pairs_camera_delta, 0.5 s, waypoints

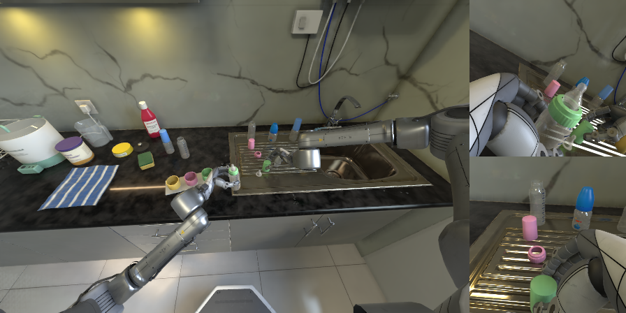R 164 38 777, -53 54 66, 15 -70 70, 24, tips 15 30 133, 26 69 135, 7 69 135, -11 44 64. L 2 89 669, 91 9 41, 23 70 -67, 31, tips 15 -26 133, 26 -72 135, 7 -75 135, -11 -75 131. Camera 1470, 0 -71 -70

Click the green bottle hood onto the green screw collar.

R: position x=-48 y=-38 z=-79 rotation rx=+3.0 ry=+3.9 rz=+0.6 grip=-15 thumb thumb_x=+2 thumb_y=+34 thumb_z=-13 index index_x=-2 index_y=-16 index_z=-5 middle middle_x=-1 middle_y=-17 middle_z=-7 ring ring_x=+0 ring_y=+2 ring_z=-4 | L: position x=-1 y=+2 z=+2 grip=-15 thumb thumb_x=-6 thumb_y=-38 thumb_z=-15 index index_x=-3 index_y=+20 index_z=-7 middle middle_x=-1 middle_y=+12 middle_z=-5 ring ring_x=+0 ring_y=+7 ring_z=-1
